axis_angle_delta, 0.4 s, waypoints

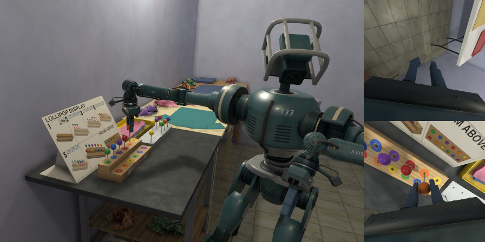R 295 -616 150, 0 0 -100, -36 -93 0, 25. L 410 217 182, 57 0 -82, 82 1 57, 28. Base. Camera 1122 424 659, -72 -62 -33, -67 74 7

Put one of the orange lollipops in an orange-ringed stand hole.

right position: 0.2 -0.1 -0.6; gripper: 2.0
left position: 0.0 0.0 0.0; rotation: 0.66 0.32 0.68 0.1
base: 0.0 0.0 0.0
